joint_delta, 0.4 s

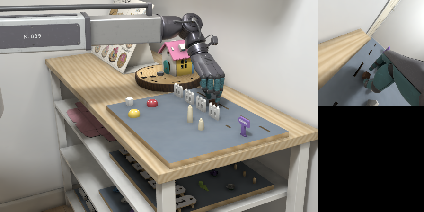R joints 10 87 192 -36 -81 82, 728 -227 50, 0 0 -100, 3 -100 0, 12, tips 15 26 122, 15 70 123, 6 36 87, -8 31 78, -18 32 70. Torso joints 583. Base. Camera 16 -1266 505, 42 83 -36, 89 -46 -3

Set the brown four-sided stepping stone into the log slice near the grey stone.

R500492501499507506493t501505499i501494499m499500500r500500500l500500500 B500500500
